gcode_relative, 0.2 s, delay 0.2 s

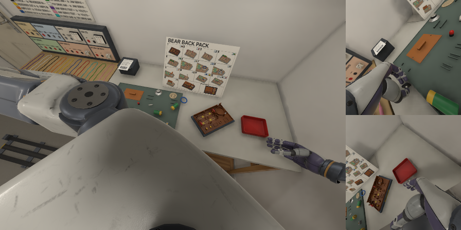R 488 -141 146, -35 84 -41, 80 4 -61, 96, tips 15 -12 123, 21 106 124, 4 106 125, -13 107 122, -28 104 102. L 111 706 26, 0 0 -100, -96 -26 0, 18, tips 15 -30 124, 24 -63 125, 6 -63 125, -10 -40 66, -22 -39 59. Base. Head 47 60. Camera 95 49 630, 33 36 -87, 74 -68 0

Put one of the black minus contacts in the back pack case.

T2 G91 G1 X0.0 Y0.0 Z0.0 A0.0 B0.0 C0.0 S6.8
T2 M100 (thumb) 0.1 -1.8 0.0
T2 M100 (index) 0.0 1.9 0.1
T2 M100 (middle) 0.0 2.4 0.1
